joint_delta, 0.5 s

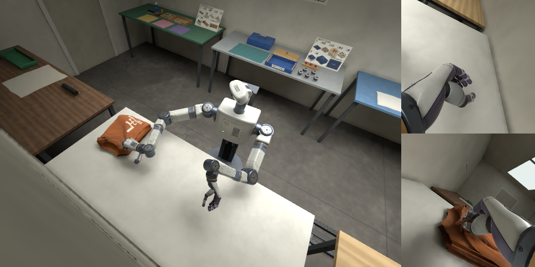R joints 63 59 -62 81 -6 -103 90, 585 -637 83, 6 -70 -71, 6 -71 71, 0, tips 15 39 125, 22 52 126, 2 51 126, -13 50 122, -28 51 109. L joints 69 3 -46 83 -1 -113 152, 710 73 175, 86 -18 -47, 1 -93 37, 24, tips 15 -27 124, 21 -66 125, 4 -67 125, -12 -67 122, -28 -69 109. Torso joints 523. Base. Camera 1035 116 1183, -59 -23 -77, -44 89 7

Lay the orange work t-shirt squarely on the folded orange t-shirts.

R499499500499500500501528t500486500i499517499m502517498r500519500l500519500 L500500500500500500500499t500500500i500500500m500500500r500499500l500500500 B500500500
